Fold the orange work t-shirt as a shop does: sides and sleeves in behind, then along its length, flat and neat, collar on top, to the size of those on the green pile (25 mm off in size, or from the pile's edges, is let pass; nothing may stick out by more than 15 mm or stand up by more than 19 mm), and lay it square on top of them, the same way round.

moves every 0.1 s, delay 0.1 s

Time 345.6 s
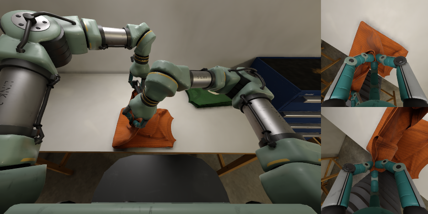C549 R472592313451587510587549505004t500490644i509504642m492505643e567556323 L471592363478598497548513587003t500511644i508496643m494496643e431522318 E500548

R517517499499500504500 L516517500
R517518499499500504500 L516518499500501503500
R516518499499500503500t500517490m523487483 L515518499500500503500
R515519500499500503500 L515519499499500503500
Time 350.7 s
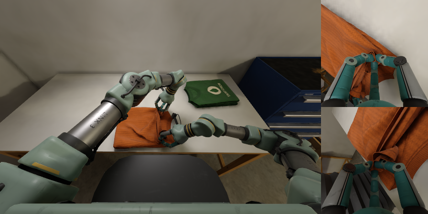C549 R500635313423564504564577505004t500490644i509503642m492505643e611597287 L498635366462592495546523585002t500511644i508496643m494496642e474558319 E500548

Rt500515491i482492488m520488485 L500499498500500499500t500485491i481511486m518511487
R501499499t500503496i494498496m508495494 L501499498t500496497i493504495m505504496
R502499499t500488502i509507503m491505502 L502499498t500511501i510494502m489494502
R503499499t500482502i515511504m483510503 L503499497500500499500t500518503i517490504m481490504
R502499498t500481503i517513504m482511503 L503499497t500518502i519488504m480488504
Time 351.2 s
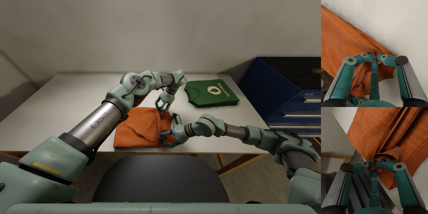C549 R501635313423564504564577505013t500484644i513506643m488506644e611596287 L499635366463593495547523585011t500516644i511494643m490494643e475558319 E500548

R502499498t500490502i512508503 L503499498500500499500t500510502i512493503m488493503
R502499499t500497501i505503501m496503501 L502499498500500499500t500503500i505497501
R502499499t500501500i500500501 L502499498i501500500
R503499499i499499500m501499500 L502499498500500499500t500499500
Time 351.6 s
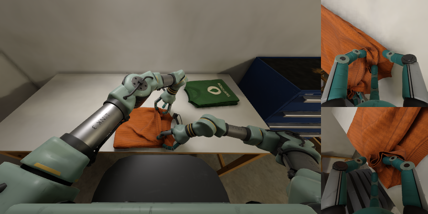C549 R502635313423564504564577505044t500470647i526515647m474515647e612596286 L500636366464593495547523585043t500530647i525485647m475485647e476559318 E500548

R503499499 L502499498500500498500
R503500499 L502499498
R503500499 L502498498
R505499499 L505498497501500497500
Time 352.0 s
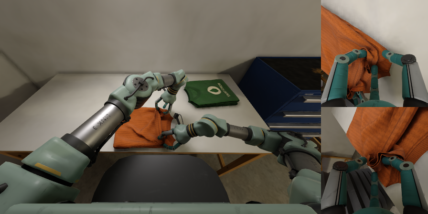C549 R503636313423564504564577505042t500471647i525514647m475515646e613596285 L502636366465594495547522585043t500529647i525485647m474485647e477560318 E500548

R509498499 L508497497502500496500
R512497499 L511497497503500494500
R515496499 L513496498503500493500
R516495498 L514495498503499492500
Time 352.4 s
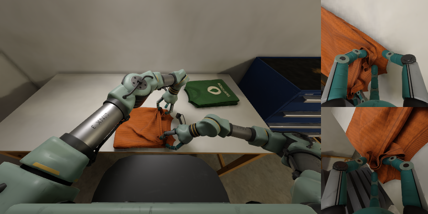C549 R506635313423564504564577505042t500471647i525514647m475515646e615594284 L505636366469595497548518586043t500529647i525485647m474485647e476559318 E500548

R516494498 L515493498503499491500
R517492499500500499500 L515492497503500491500
R517490499500500498500 L515490498503500492500
R517487498500500497500 L515487499503500493500
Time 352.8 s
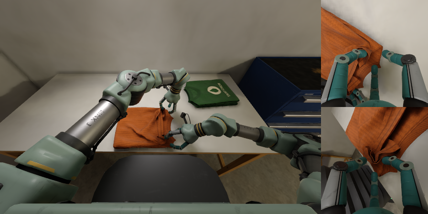C549 R512634313423564505564576505042t500471647i525514647m475515646e619591281 L510634366479598500549511587043t500529647i525485647m474485647e473557320 E500548

R517485498500500496500 L515484499502500494500
R516483498500500496500 L513482499502500494500
R515482498500500496500 L511481500502500494500
R512480498500500496500 L508480500502500494500
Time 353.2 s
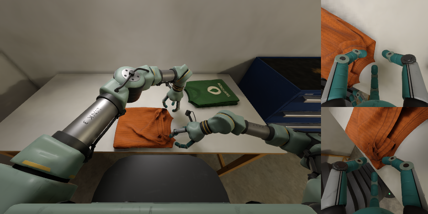C549 R518629313426567505567574505042t500471647i525514647m475515646e623586279 L516629366485599502550505587043t500529647i525485647m474485647e472554320 E500548

R510480498500501495500 L505479500502500495500
R507479498500501495500 L503479500502500496500
R506480499500500495500 L502479500502500497500
R505479499500500496500 L501479500501500497500
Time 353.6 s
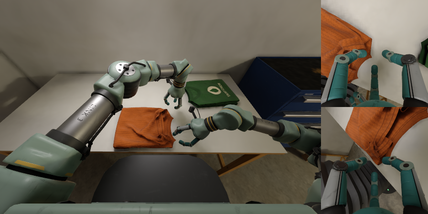C549 R522623313430571505571570505042t500471647i525514647m475515646e626581279 L518623367491599505550501587043t500529647i525485647m474485647e470550321 E500548

R505479499500500496500 L500480499501500497500
R504480499500500496500 L499480500501500497500
R503480499500500496500 L499481500501500497500
R501482499500500496500 L499482500501501497500
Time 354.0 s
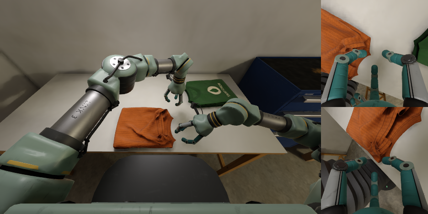C549 R524617313433574505574567505042t500471647i525514647m475515646e626577280 L519617367494600506550498587043t500529647i525485647m474485647e467545321 E500548

R500484499 L499484500
R499488499500500498500 L499488499501500499500
hold
hold
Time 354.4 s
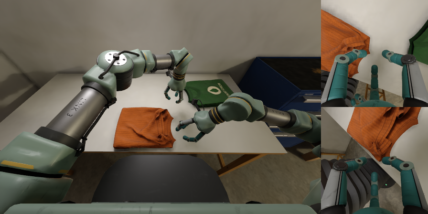C549 R524612313435576505576564505042t500471647i525514647m475515646e626573282 L519612368496600507550496586043t500529647i525485647m474485647e465542321 E500548

hold
hold
R499499498500501499500t500502499i498499499m502499499 L492500496t500498499i498501499m503502499
R499499497500501498500t500507498i491495497m508495497 L486502493500499499500t500493498i492505497m509505497
R499500497499501497500t500501500i498499500m502499500 L479504490t500498499i497501499m503502499
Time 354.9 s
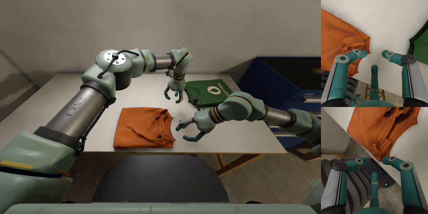C549 R524612313436576505577564504040t500472646i524514646m475514646e626573282 L518612367496600507550496587041t500528646i524486646m476486646e465542322 E500548

R499500497499501497500t500506498i491495497m508495497 L476505488499498499500t500493498i492505497m509505497
R500500497499501497500t500499501i502501501m498501501 L475506486499498499500t500500501i500500501m500500501
R500499497499501496500t500503499i496498499m504498499 L475507485499497499500t500496499i495503499m506503498
R500499496499501496500t500498502i504503502m496502502 L475508483499497499500t500503502i504498503m495497502
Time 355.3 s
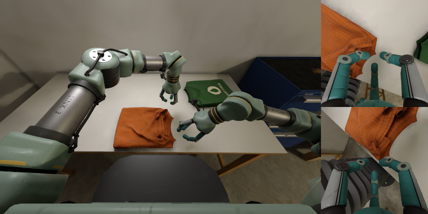C549 R525613312438579505579562503030t500476645i519511645m480511645e626573283 L511615364497600506548496588028t500523645i519489645m482490645e455541323 E500548

R500500496499501496500 L474510482499497500500t500503501i504498502
R500500496499502496500t500498501 L474511481499497500500e471510502
R500500496499502496500m499501501 L475512480499497499500e470511501
R500500496499502495500i501500500 L476512479498497499500
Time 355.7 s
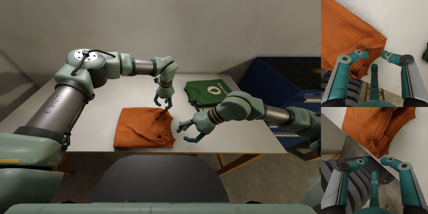C549 R525613311442581505581558501035t500474647i522513646m478512646e625572285 L503618358497600505545497589035t500526646i522488647m478487646e445542324 E500548

R500500496499501495500 L477513479
R500500496499501495500 L478513477498498499500
R500500496498501495500 L478514474498499499500
R500500496498501495500 L480515472
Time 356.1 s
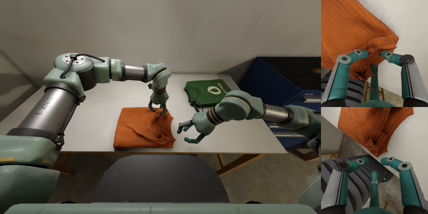C549 R526613310447584505584554498036t500474646i522513646m478513647e624571287 L496623352498600503542498591036t500526646i522487647m478487646e435545324 E500548

R500500496498502496500 L481515473498500499500
R500500496499502496500 L485516476498500499500
R501500496499502496500 L488517481498500499500
R500500496499501496500 L493519487
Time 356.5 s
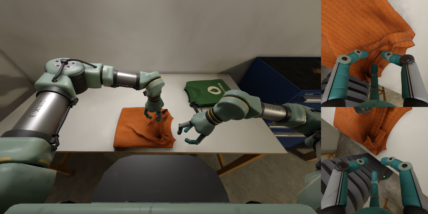C549 R526614309451587504587549496036t500474646i522513646m478513647e623570289 L490628343499600501542499591036t500526646i522487647m478487646e427548323 E500548

R500500496499501496500 L497520492
R500500496499501496500 L500521496
R500499497499501496500 L501520498
R500499497499501497500 L502515502
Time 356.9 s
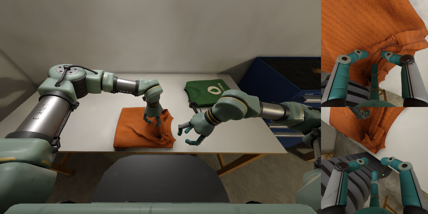C549 R527614308455589504589545494036t500474646i522513646m478513647e621569291 L490635341500600500542500591036t500526646i522487647m478487646e425553323 E500548

R499499498499501497500 L503508505
R497500499500501497500 L504502509
R494500501500500497500 L505500511
R492501502500500497500 L506499512
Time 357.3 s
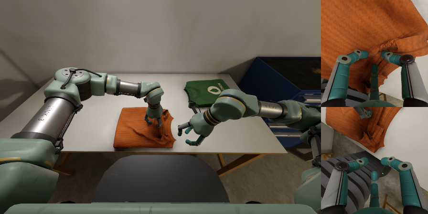C549 R527615308458591503590542493036t500474646i522513646m478513647e620568292 L491638343500600500542500591036t500526646i522487647m478487646e427556323 E500548

R491501503499500496500 L506499513
R490501503499500496500 L506499514
R489501503500500496500 L506498515
R488501504500500495500 L507498516
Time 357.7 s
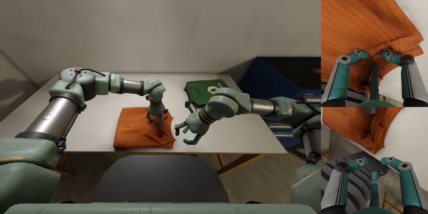C549 R524615309461592502592539492036t500474646i522513646m478513647e616568297 L493638348500600500542500591036t500526646i522487647m478487646e430556324 E500548

R488501504500500495500 L508498516
R487501505500500495500 L508498517
R487501505500500495500 L507499517t500501501
R487501505500500495500 L508498517
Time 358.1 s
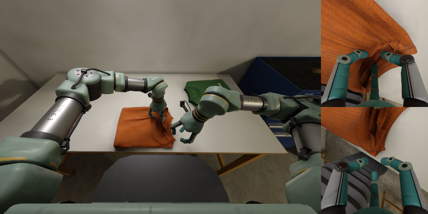C549 R520616311466594502594534492036t500474646i522513646m478513647e610567302 L496638353500600500542500591036t500525646i523487647m478487646e435556324 E500548

R487502504499500495500 L508498517
R487502504499500495500 L508498517
R487501505499501495500 L508498517
R487501505500501495500 L508498517
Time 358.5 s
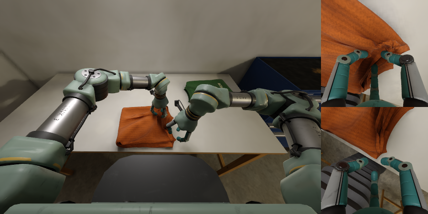C549 R517617313472596501596528492036t500474646i522513646m478513647e603566307 L499638359500600500542500591036t500526647i523487647m478487646e440557324 E500548

R487501505500500495500 L507497517
R487502504500500495500 L507497516
R487502505500500495500 L507496515
R487501504500500495500 L507496514501500500500
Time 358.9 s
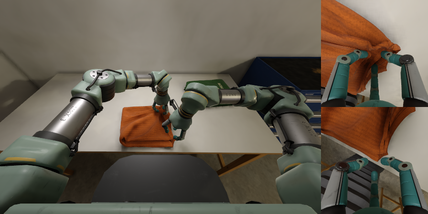C549 R513618315477597501597523492036t500474646i522513646m478513647e596565312 L501638365500600500542500591037t500526647i523487647m478487646e446558324 E500548

R488501504500500495500 L506494513503500500500
R489501504500500496500 L505493512504500500500i499500499
R490501504499500496500 L504492511505500500500
R491501503499500497500 L504491509505500500500
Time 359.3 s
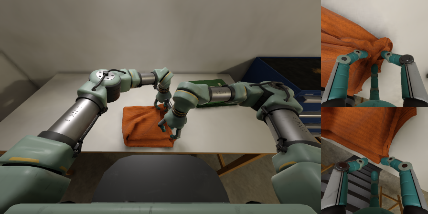C549 R509619316482598501598518491036t500474646i522513646m478513647e590564315 L504636370500600503542498591037t500526647i523486647m478487646e451558324 E500548

R492500502500500497500 L503491508504500500500i499501500
R494500501500500498500
L501496502
hold
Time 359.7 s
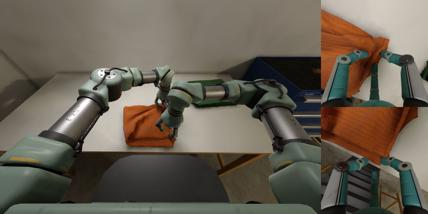C549 R507619317486599500599514491036t500474646i522513646m478513647e585563317 L505634373500600507542494590037t500526647i522486646m478487646e453557324 E500548

Li500502500
hold
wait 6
R495500503500500499500 L499495500501500500500
R490501506500500498500 L499492501502500500500
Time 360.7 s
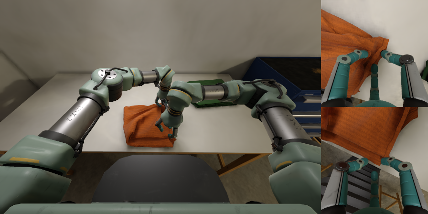C549 R507620317486599500599514491036t500474646i522513646m478513647e585563317 L505634373500600507542494590036t500526647i522487647m478487646e454557324 E500548

R485502510500500497500 L499488503503500500500
R482503511501500496500 L498486503
R481505512501500496500 L498484504503500499500
R481506513501500496500 L498483503503500499500i500500499
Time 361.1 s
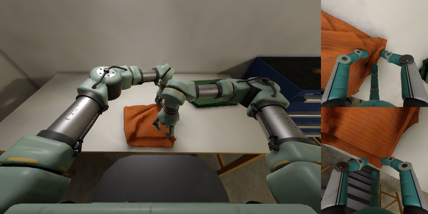C549 R503621320488599500599512491036t500474646i522513646m478513647e580562319 L505631374499600509542492590036t500526647i522487647m478487646e453555324 E500548

R482508513500500496500 L498483503504500500500
R483510512500500496500 L498482503504500500500
R485511510500500496500 L498481502i500500501
R487512509500500496500 L498481501502500500500
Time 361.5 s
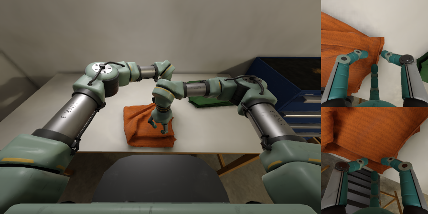C549 R498623325493600500599507491036t500474646i522513646m478513647e571562322 L505626376500599513542488590036t500526647i522487646m478487646e451551324 E500548

R489513508501500495500 L497481500
R491514507501500496500 L496481500501500500500
R494515505501500497500 L495481500501500500500
R496516504 L494481500501500500500
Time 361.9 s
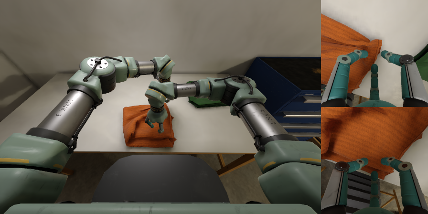C549 R494628328498600500600502491036t500474646i522513646m478513647e564562323 L504620377500599515542487590037t500526647i523487647m478487646e450547324 E500548

R497516503500500499500 L494482500502500500500
R498517502 L494483500
R499516501 L494484499
R499515500 L493484499501500500500
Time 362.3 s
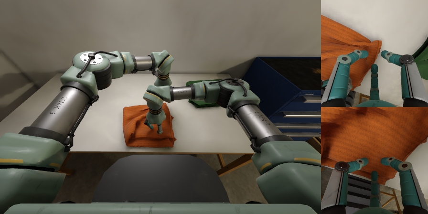C549 R493634329500600500600500491036t500474646i522513646m478513647e562565323 L502615377500599516542485589036t500526647i523487647m478487646e448543324 E500548

R501510496 L494486499
R503506492 L494487499
R504502488
R505501487
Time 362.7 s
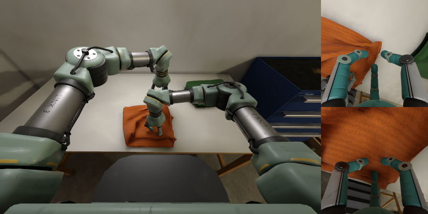C549 R493638329500600500600500491035t500474646i522513646m478513647e562568322 L500611378500599517542485589036t500526647i523487647m478487646e446540324 E500548

R506500485
R506499485
R507499483
R507499483
